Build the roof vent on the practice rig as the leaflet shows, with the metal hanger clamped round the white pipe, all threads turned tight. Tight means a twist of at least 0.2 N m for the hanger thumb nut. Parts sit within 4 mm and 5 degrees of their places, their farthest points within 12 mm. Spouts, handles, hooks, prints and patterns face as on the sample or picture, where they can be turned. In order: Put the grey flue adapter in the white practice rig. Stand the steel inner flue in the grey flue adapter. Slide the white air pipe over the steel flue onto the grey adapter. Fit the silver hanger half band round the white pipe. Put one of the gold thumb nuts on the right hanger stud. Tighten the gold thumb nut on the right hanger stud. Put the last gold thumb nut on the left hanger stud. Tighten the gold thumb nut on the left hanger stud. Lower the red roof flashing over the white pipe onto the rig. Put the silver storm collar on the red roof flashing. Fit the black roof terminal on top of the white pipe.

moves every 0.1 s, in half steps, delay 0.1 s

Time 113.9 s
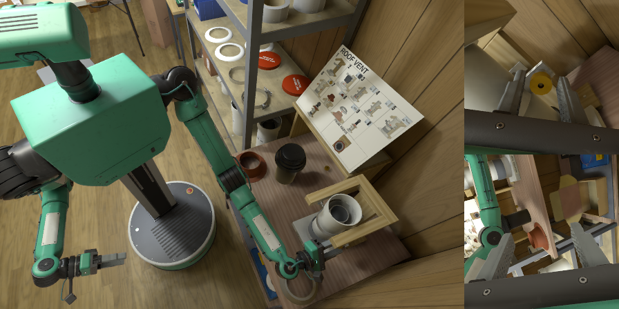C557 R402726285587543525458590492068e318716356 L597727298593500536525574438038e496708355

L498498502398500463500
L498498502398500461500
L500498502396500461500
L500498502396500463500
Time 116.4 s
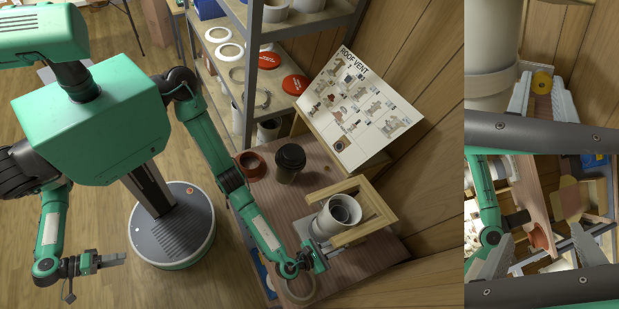C557 R402725286587543525458590491068e318716356 L597727299593500537537508407024e495709355

L500498500606502539500
L500498500606502539500
L500498500606502539500
L500498500606502539500
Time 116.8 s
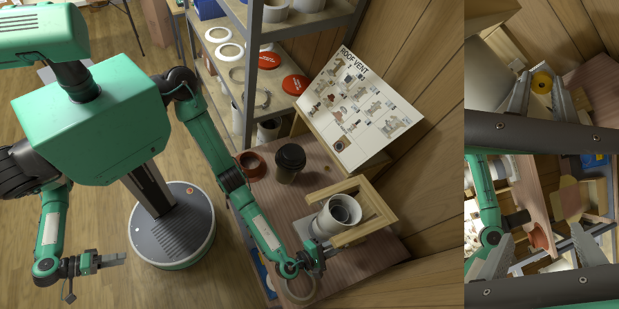C557 R402725286587543525458590491068e318716356 L597727299593500537523579443024e496709355

L502498500604502539500
L502498498604502539500
L500500498606502539500
L500500498606502541500
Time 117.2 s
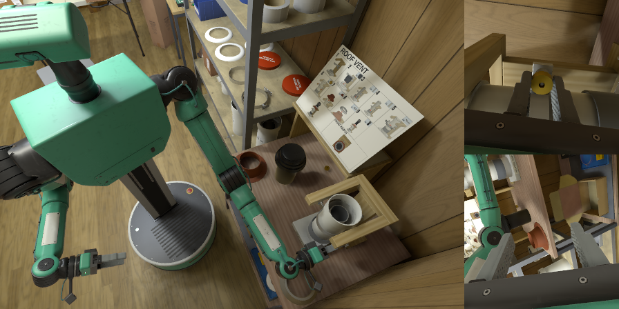C557 R402725286587543525458590491068e318716356 L597727299593500537494599516024e496708356

L500500498606502541500e498498498
L500500500604502539500
L500502500604502539500
L500502500606502541500
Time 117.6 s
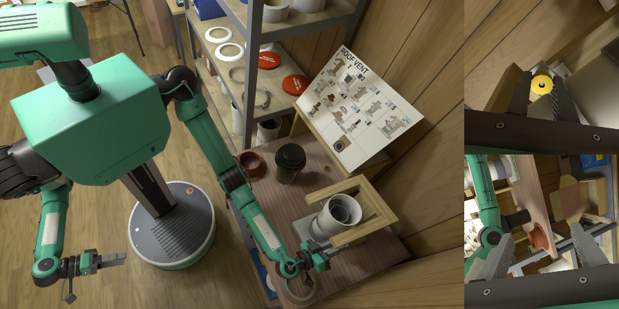C557 R402725285587543525458590491068e318716356 L597726299593500537469554578024e497708356

L500502500606502541500
L500502500606502541500
L500502500604500541500
L500502502604500539500
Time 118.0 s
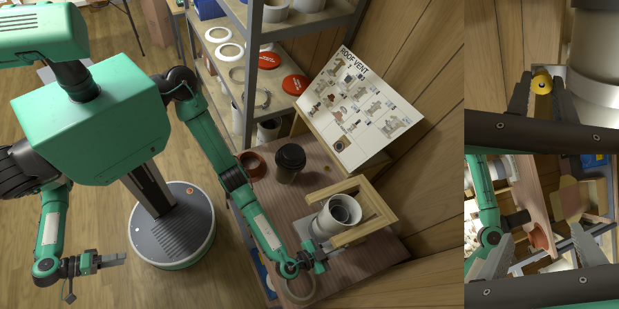C557 R402726285587543525458590491068e318716356 L597726299593500537464485592024e498708356

L500502502606502541500
L500502502606500541500
L500502502606500539500
L500500502582502531500
